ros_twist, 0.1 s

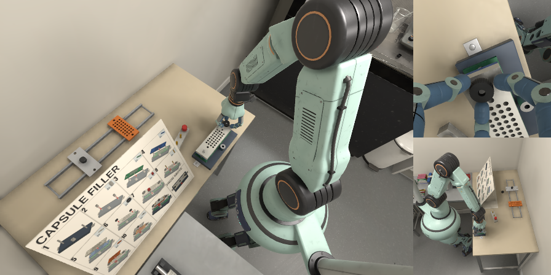R 75 -342 80, 0 0 -100, 18 98 0, 30, tips 0 -23 147, 20 11 147, -20 11 146. Base. Camera 335 93 812, -19 -45 -87, -98 17 13

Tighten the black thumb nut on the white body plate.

twist: {linear: {x: 0.000, y: 0.000, z: 0.000}, angular: {x: 0.01, y: 0.00, z: 0.05}}
gripper: {position: 0.030}
thumb: {thumb_x: 0.000, thumb_y: 0.000, thumb_z: 0.000}
index: {index_x: 0.000, index_y: 0.000, index_z: 0.000}
middle: {middle_x: 0.000, middle_y: 0.000, middle_z: 0.000}
cmd_vel: {linear: {x: 0.000, y: 0.000}, angular: {z: 0.00}}
